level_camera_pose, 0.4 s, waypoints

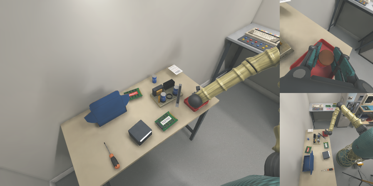R 369 894 669, 40 67 63, 84 1 -54, 39. Base. Camera 970, -7 77 63, 100 9 0
R592724417540567563584501446039 B500500500

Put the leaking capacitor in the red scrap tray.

R592724417539567563584501446000
